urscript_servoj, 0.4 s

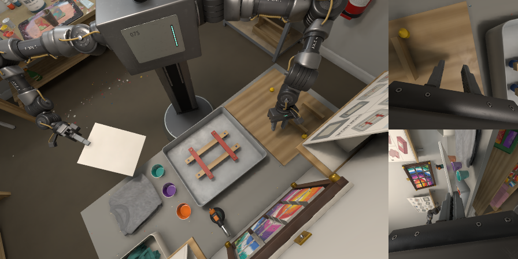R joints 49 101 -98 114 18 33 -32, 384 -450 200, 63 71 -31, -14 -29 -95, 3. L joints 96 64 -117 107 -55 -14 -53, 509 443 99, 28 -2 -96, -5 -100 1, 36. Torso joints 771. Base. Camera 757 89 915, -39 -4 -92, 22 97 -14
servoj([0.8529, 1.7634, -1.7154, 1.9945, 0.3070, 0.5809, -0.5644]) # right
rq_move(248) # right
servoj([1.6673, 1.1178, -2.0373, 1.8662, -0.9564, -0.2372, -0.9275]) # left
rq_move(172) # left
set_torso([0.771])
set_base([0.000, 0.000, 0.0000])

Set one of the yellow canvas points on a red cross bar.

servoj([0.8528, 1.7611, -1.7191, 1.9915, 0.3136, 0.5839, -0.5625]) # right
rq_move(255) # right
servoj([1.6189, 1.2273, -2.0990, 1.5793, -0.6981, -0.0395, -1.4246]) # left
